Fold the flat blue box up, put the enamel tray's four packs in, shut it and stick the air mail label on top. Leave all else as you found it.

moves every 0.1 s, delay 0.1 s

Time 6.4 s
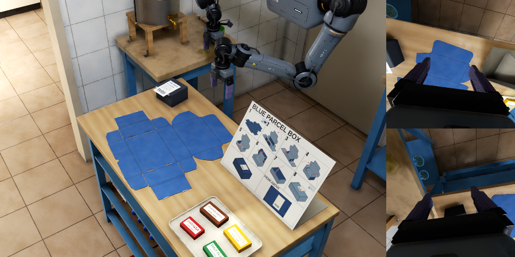C541 R522775712500600500556500417094e514687782 L528773628500600500556500417094e613748622

hold
R500498500 L500498500
R500492500e500492500 L500492500e500492500
R500484500e500483500 L500484500e500483500
R499478500e500478500 L499478500e500478500
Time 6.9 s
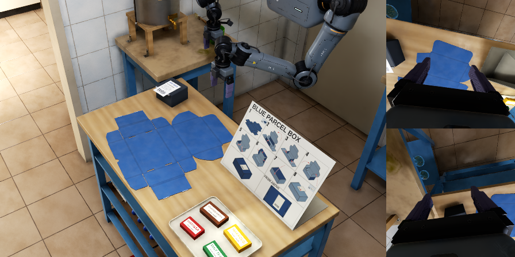C541 R522772712500600500556500417094e514686782 L528770628500600500556500417094e613747622

R500474500e500477500 L500474500e499478500
R501475500e500477500 L500475500e499479500
R500477500e500479500 L500477500e499479500
R500480500e500480500 L500480500e500480500
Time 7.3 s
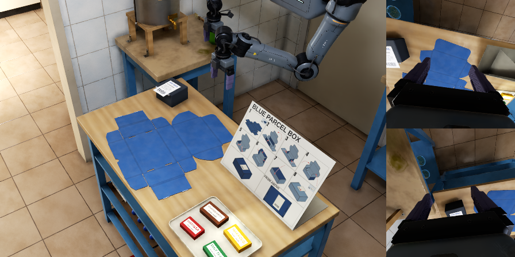C541 R522761712500600500556500417094e513676782 L528759628500600500556500417094e613737622

R500481500e500480500 L500481500e500480500
R499481500e500480500 L500481500e500480500
R500480500e500480500 L500480500e500480500
R500483500e500481500 L500483500e501480500
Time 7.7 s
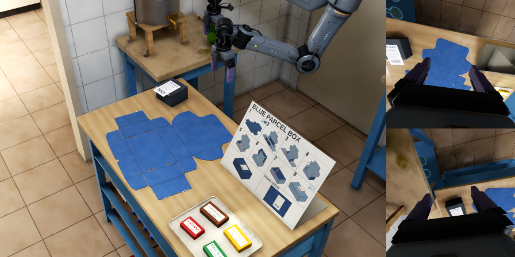C541 R522752712500600500556500417094e513667782 L528750628500600500556500417094e613728622

R500490500e501486500 L500490500e502484500
hold
hold
hold
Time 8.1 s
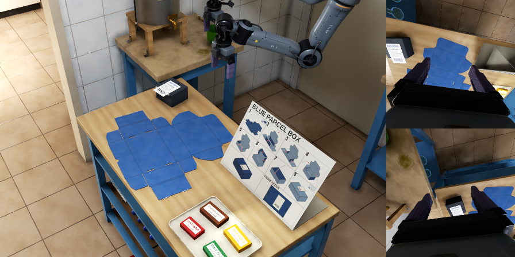C541 R522749712500600500556500417094e514661782 L528747628500600500556500417094e613722622

hold
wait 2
R500500499500499500500
R500501498500497500500
R501503497499494499500
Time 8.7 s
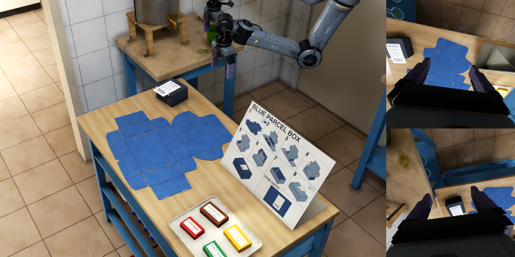C541 R522749712500600500557500418094e514661782 L528747628500600500556500417094e613722622

R501504495499491499500
R501505494499488499500
R501507492499486499500e496505494
R501508491499484499500
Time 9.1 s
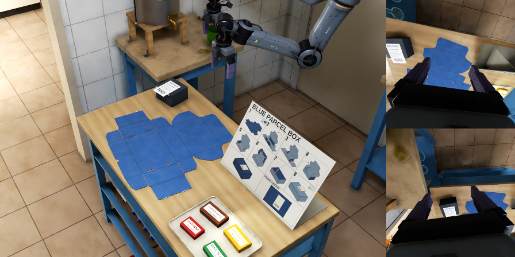C541 R522751709502600499569498428094e513664781 L528747628500600500556500417094e613722622

R500508489498481499500
R502509488498479498500
R502510488498477499500e495509490
R501511486497474499500e494507490
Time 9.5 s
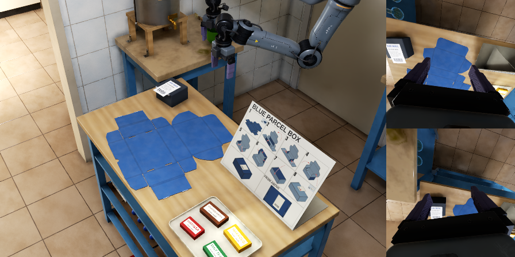C541 R523755705505600497587495452094e512668777 L528747628500600500556500417094e613722622

R501512486497472499500e494508488
R502512485497471500500e494510487
R502513484497470500500e494511486
R501513484497468500500e493510485
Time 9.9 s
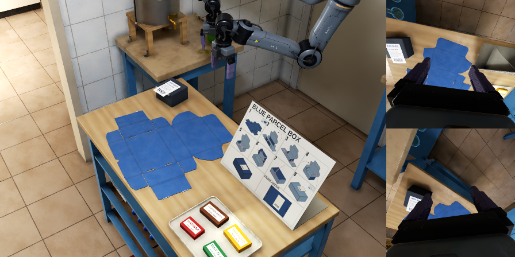C541 R524760698507600495599493493094e509671772 L528747628500600500556500417094e613722622

R501513484497466501500e493509484
R501513484497466501500e493509483
R501513484497465501500e493508482
R500513484497465502500e493508482
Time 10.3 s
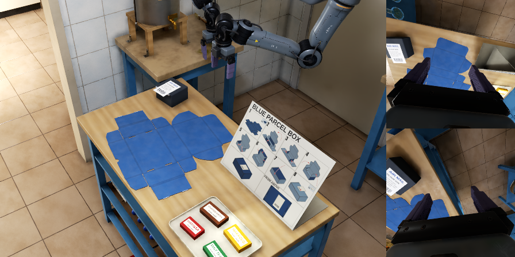C541 R524766692508600495593494537094e506676765 L528747628500600500556500417094e613722622

R499513485497465502500e492506482
R499512486497465502500e493505482
R498511486498465502500e493504481
R497512487498466503500e493503481
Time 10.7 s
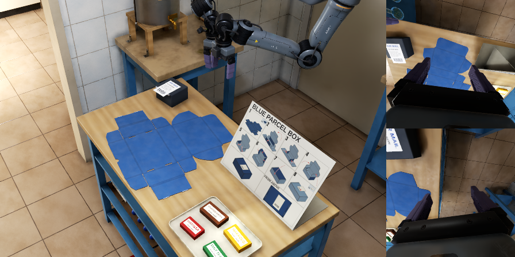C541 R524772685509600495555499583094e503679757 L528747628500600500556500417094e613722622

R496511488498467503500e493502482
R496510490499468503500e494502483
R496509489499470503500e494501483
R495509490499472503500e495500484
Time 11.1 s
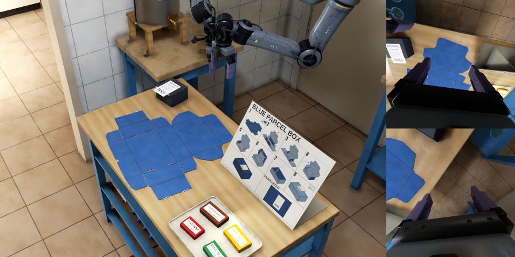C541 R522777679506600497508502600094e500680749 L528747628500600500556500417094e613722622

R495508492500473503500e495500485
R495506493500476502500e496500486
R495506494500479502500e496499488
R495505494500481502500
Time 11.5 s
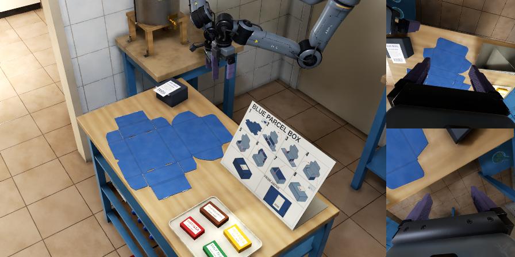C541 R520780676503600499470502595094e498680742 L528747628500600500556500417094e613722622

R495504495500483502500
R496503496500486502500
R497503498501490502500
R498502499501493501500
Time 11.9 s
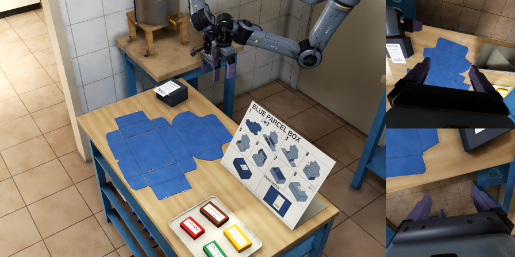C541 R518782674501600499449501586094e496680738 L528747628500600500556500417094e613722622

R499501499500496500500
hold
R500500500
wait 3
Le499500493
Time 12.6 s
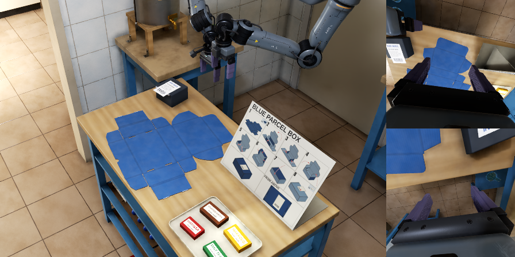C541 R517782674500600500444500583094e496680737 L528747628500600500556500417094e613722622

Le499499489
hold
hold
R500500500
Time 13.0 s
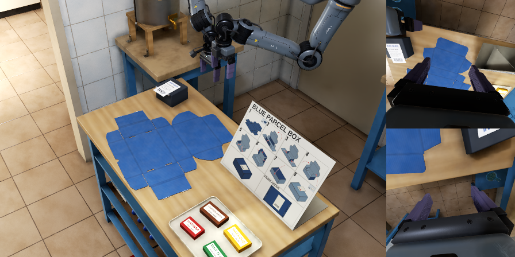C541 R517782673500600500444500583094e496680737 L528747628500600500556500417094e613722619

hold
hold
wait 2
B505500499
B512500498
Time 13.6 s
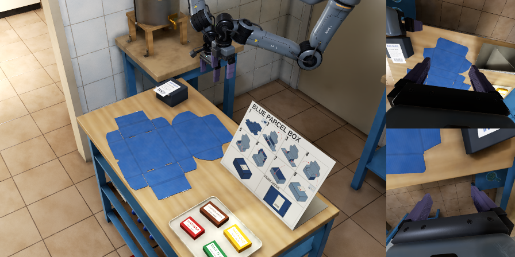C541 R517782673500600500444500583094e496680737 L528747628500600500556500417094e613722619

B521500497
B529500496
B537501494
B544501493
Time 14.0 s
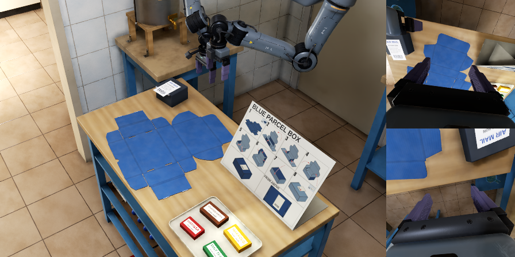C541 R511782670500600500444500583094e490680733 L521747624500600500555500417094e606722615

B550501493
B555500492
B559500491
B564500490
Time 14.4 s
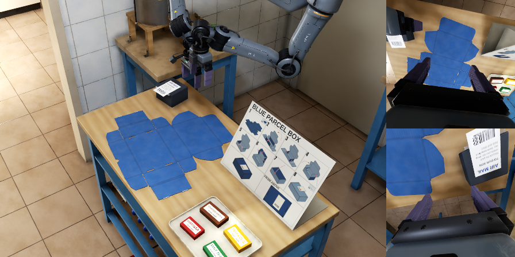C541 R493782660500600500446500584094e474680724 L502747614500600500554500416094e587722603

B567501490
B569501489
B570500489
B570500489
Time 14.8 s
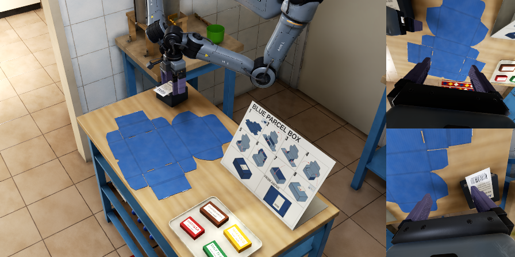C541 R468782647500600500449500586094e451680711 L476747601500600500551500414094e561722587

B569500490
B567501490
B564501490
B560500491
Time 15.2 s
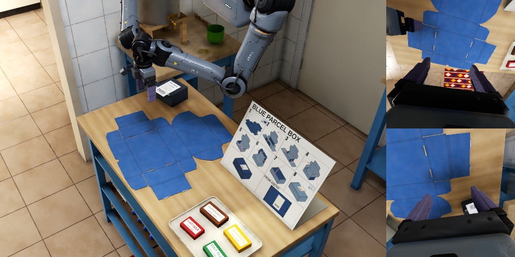C541 R442782635500600500452500588094e427680700 L448747589500600500548500412094e532722572

B555500492
B550500492
B545501493
B538501494
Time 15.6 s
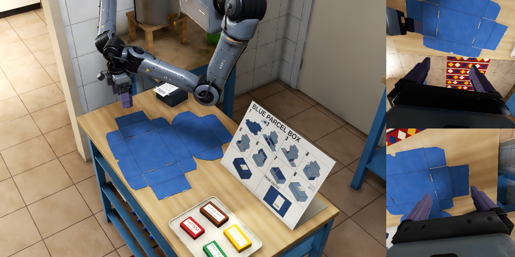C541 R423782626500600500454500589094e407680691 L428747580500600500546500411094e509722560

B530500495
B522500497
B514500498
hold
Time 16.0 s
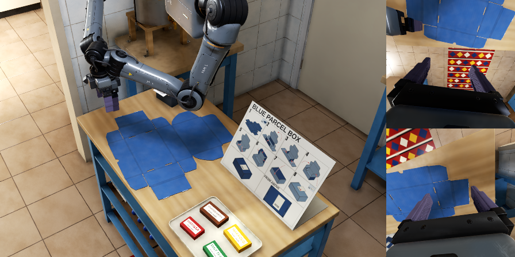C541 R408782620500600500455500590094e396680686 L413747574500600500544500410094e496722554

hold
hold
hold
hold
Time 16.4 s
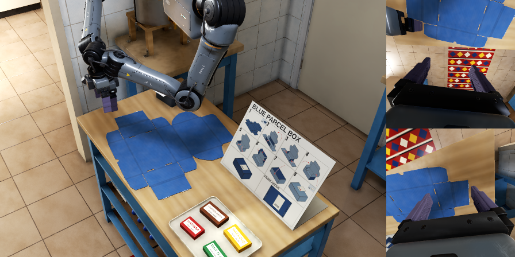C541 R408782620500600500456500590094e395680685 L412747574500600500544500410094e495722553

hold
hold
L499500500500501500500
L495499499498505503500
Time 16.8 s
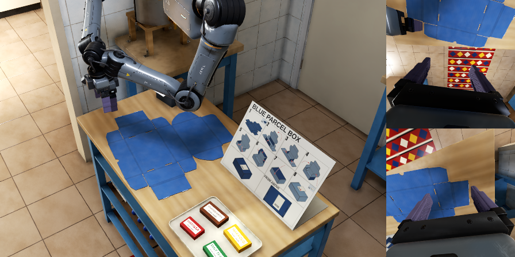C541 R407782620500600500456500590094e395680685 L412747573500600500544500410094e495722553

L487498496494512507500
L477496494489522512500
L469494495485532516500
L465494499482541517500
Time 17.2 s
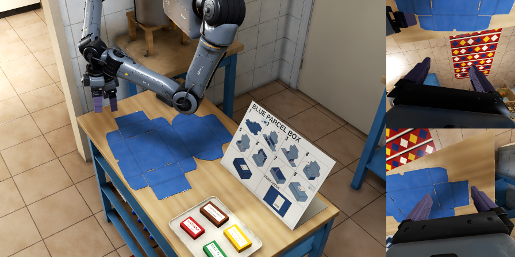C541 R407782620500600500456500590094e395680685 L406746572489599492527495404094e493721548

L465495504478550517500
L469499510475557516500
L480507514473563512500
L495519514472566506500
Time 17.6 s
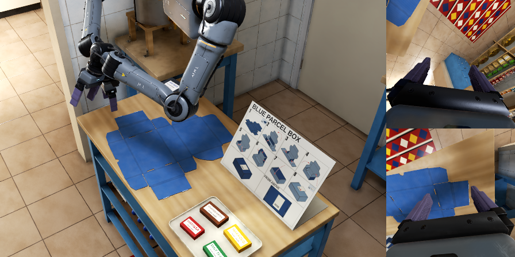C541 R407782620500600500456500590094e395680685 L390745575450585483453457423094e488717532

L512533508471567500500e491475451
L530544496472565493500e492470450
L546552480474561487500e497469453
L559553464478556481500e501469457
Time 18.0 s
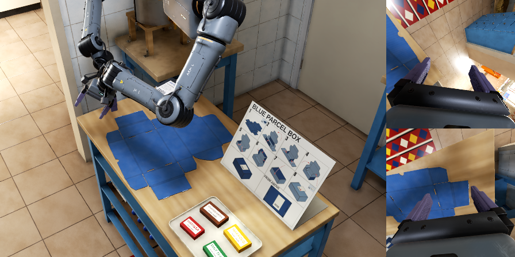C541 R407782620500600500456500590094e395680685 L398760575445584501418446516094e483706510

L567548451482548477500e503469462
L569537444485540476500e504470467
L565526444489532477500e504473473
L557517450492524479500e504479479
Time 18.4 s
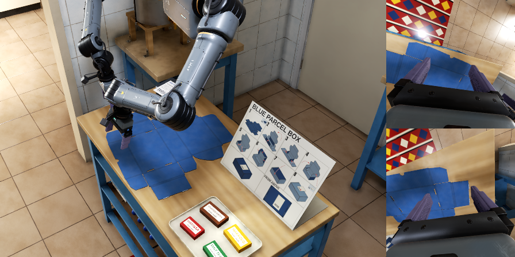C541 R407782620500600500456500590094e395680685 L423777557473596505436478574094e484693493

L544509461495516483500e503484486
L528504475497510489500e501490493
L513501488498505494500
hold
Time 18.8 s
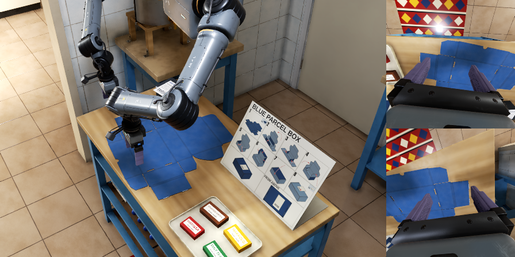C541 R407782620500600500456500590094e395680685 L443782539499600500457499590094e487685486

L500500501
hold
R500500500500500500486 L500501500500500500486
R501515493 L500516500501500501500
R503538482498500499500 L501540499502499501500
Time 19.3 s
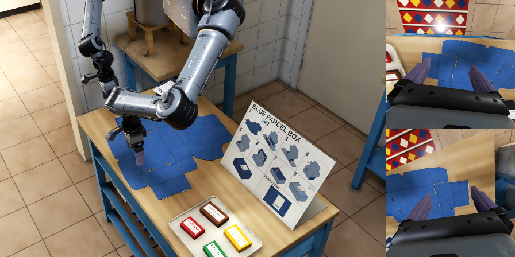C541 R407782620500600500456500590094e395680685 L443782539500600500457500590094e486685486

R507553476 L503555498502499501500
R505557477497501499500 L501559498502500502500
R503553483 L500553498502500502500
R501546492498501500500 L500545500502500502500
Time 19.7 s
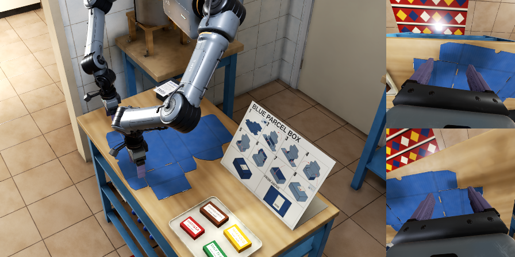C541 R409803611502600498456503590080e399691674 L443803538499600503456497590080e488693491

R500533496 L499532501
R500518500 L500518500
R499509500 L499508500
R499506500 L500506499
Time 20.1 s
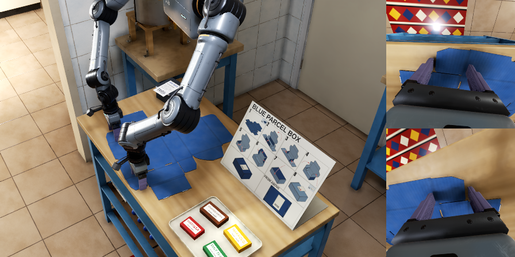C541 R410818608502600496457505590080e404698668 L443818539498600505457495590080e488699497

R501504500 L500504500
hold
L500503500501500500500
hold
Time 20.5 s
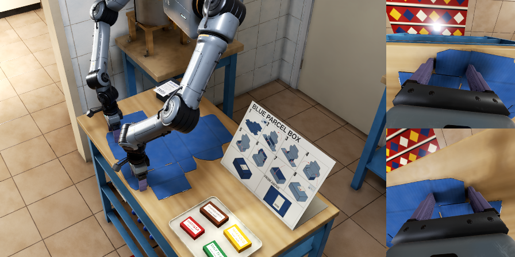C541 R409819608502600496457504590080e404699667 L443819538498600504456496590080e488700498

hold
R502502498 L499502502
R503501496 L498501505
R504500493 L496501507
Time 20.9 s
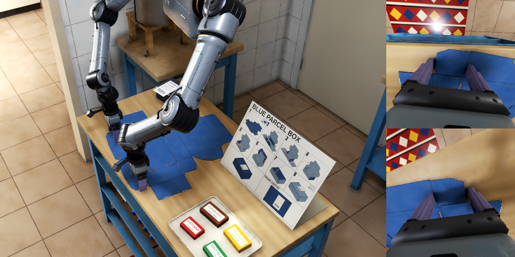C541 R409819608501600497457503590080e404699667 L443819539499600504456496590081e487700498

R504500493 L496500508
R503500495503500501500 L497500507498500499500
R502499497510500505500 L497499506491500496500
R502497496513500507500 L497497507487500494500
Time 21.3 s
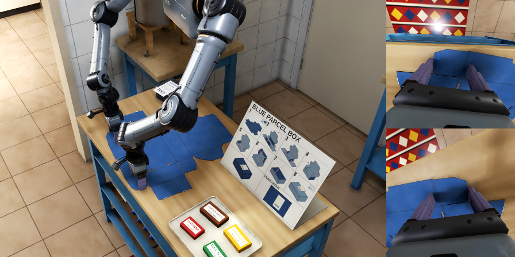C541 R410819607501600499457501590081e405699664 L442819540500600501456499590081e486700500

R502495496514500507500 L497496508486500493500
R503491494507499503500 L496491509493500497500
R504485492496499498500 L495486511504501502500
R504481491488500494500 L495482512513501506500
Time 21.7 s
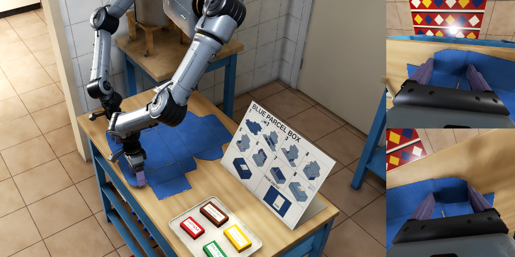C541 R410816606492598517458482589081e407701654 L442815540508598483456519588082e478702509

R504480490484500492500e486484535 L494481512517500508500
R501485497483500492500 L498485505517500509500
R496492508484500493500 L503491494516500508500
R493501516486500494500 L508501485514500507500
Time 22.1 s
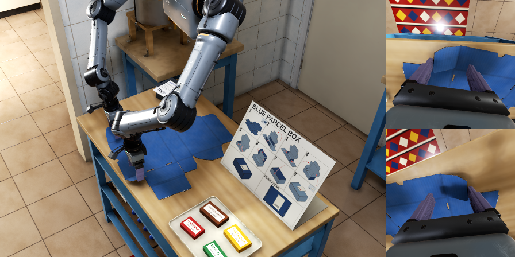C541 R411808604502600497457503590080e402695668 L441808543498600503456497590080e487697496

R492510517487500494500 L508510483513500506500
R495515512487500494500 L506515488513500506500
R498516505487500494500 L502516495513500506500
R501511498487500494500 L499511502513500507500
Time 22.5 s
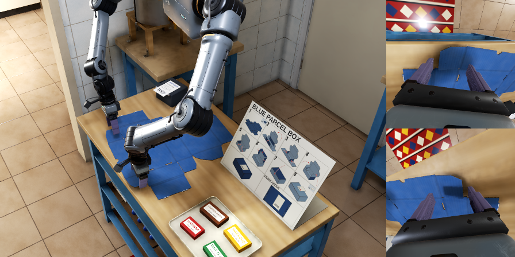C541 R409811610511597477458525587080e403693682 L444811537489597523458475587080e498695488

R503502492487500494500 L496502507512500507500
R504496490490500495500 L495495509510500505500
R504492490493500497500 L494492511507500503500e501498498
R505488488 L494488512e498496497
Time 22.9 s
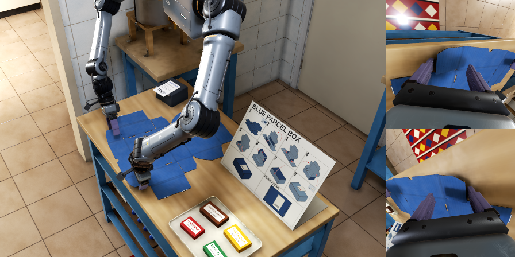C541 R410813607519590461461544581080e405695685 L443813539481590539461456581080e503696488

R508483484500500500460 L492484516501500501460e497496497
R508483484503500501500 L493484516498500499460
R507486486504500502500 L494486513495500498500
R506490487505500502500 L493489513494500497500
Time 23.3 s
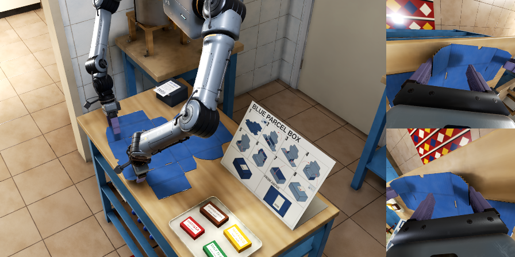C541 R412808603519589459461545581080e404693685 L440808544480589541461454580080e501695487

R507494486506500503500 L493494515494500497500
R509498482505500502500 L491498518496500498500
R511502478 L490502522
R511507477500500500500 L489507523
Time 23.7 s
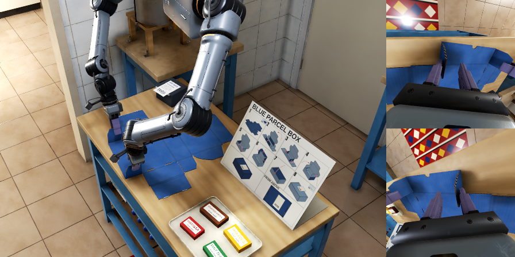C541 R415804596515593467460536584041e403694679 L437804551484593533460463584041e496695489

R511511479497500499500 L490512522502500501500
R509514483496500498500 L491515518504500502500
R507516487496500498500 L494516514505500502500
R505516490497500499500 L496515509
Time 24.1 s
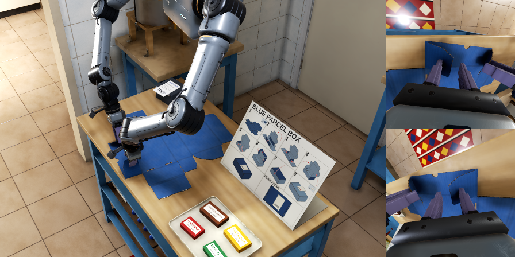C541 R420808587517592465460539583041e405699672 L432809560483592536460461583041e491700496

R503514494 L498514506
R501510497 L499510503
hold
hold
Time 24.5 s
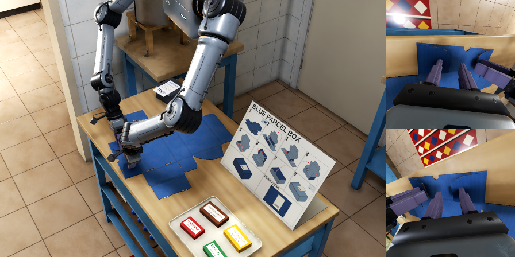C541 R421814584518591462461542582041e408702668 L431814563482591538461458582041e490703501

R500499500 L500498501
R500480500502500501500 L500480500498500499500
R502459503504500502500 L503459499496500498500
R509452511506500503500e483478517 L514452500494499497500
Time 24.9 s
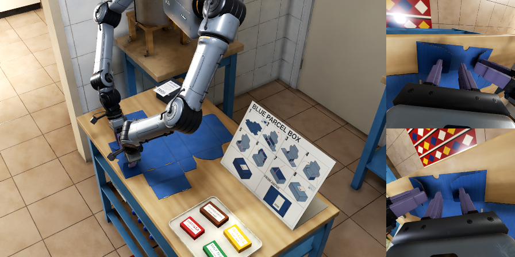C541 R421811584517592464460540583041e406701669 L432811563483591537460460582041e490702499

R521458523508500503539 L531458503492500496539
R534476534508500503500 L548476506492500496500
R540494541508500504500 L557495505492500496500
R541509547508500504500 L562509502492500496500e520503495
